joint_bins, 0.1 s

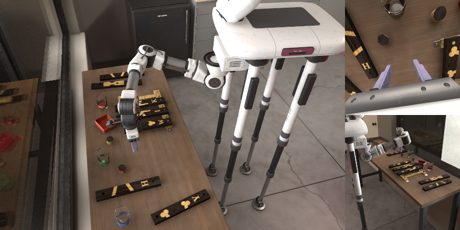R joints 14 107 -91 97 -72 88 72, 662 303 107, -1 0 -100, 17 -98 0, 57. Torso joints 598. Base. Camera 568 1154 1073, -7 -72 -69, -100 10 0

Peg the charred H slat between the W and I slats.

114 127 125 112 127 130 126 133 128 128 128 128
